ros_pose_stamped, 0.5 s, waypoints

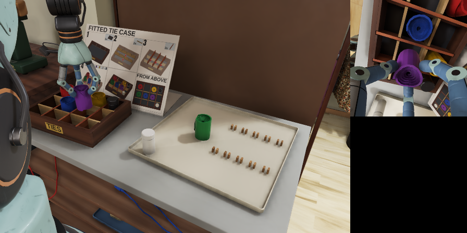R 435 345 127, 0 0 -100, 99 -16 0, 39, tips 0 -28 147, 24 14 146, -24 13 146. Base. Camera -65 -249 488, 75 40 -53, 48 -88 1
pose: {position: {x: 0.4349, y: 0.3454, z: 0.1271}, orientation: {x: -0.760, y: -0.650, z: 0.000, w: 0.001}}
gripper: {position: 0.0394}
thumb: {thumb_x: 0.0000, thumb_y: -0.0279, thumb_z: 0.1468}
index: {index_x: 0.0240, index_y: 0.0141, index_z: 0.1462}
middle: {middle_x: -0.0239, middle_y: 0.0134, middle_z: 0.1463}
base: {forward: 0.0000, left: 0.0000, turn_left: 0.000}

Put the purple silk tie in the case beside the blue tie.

pose: {position: {x: 0.4354, y: 0.3465, z: 0.0995}, orientation: {x: -0.760, y: -0.650, z: 0.012, w: -0.004}}
gripper: {position: 0.0374}
thumb: {thumb_x: 0.0000, thumb_y: -0.0277, thumb_z: 0.1465}
index: {index_x: 0.0236, index_y: 0.0138, index_z: 0.1466}
middle: {middle_x: -0.0235, middle_y: 0.0133, middle_z: 0.1467}
base: {forward: -0.0001, left: -0.0001, turn_left: 0.000}
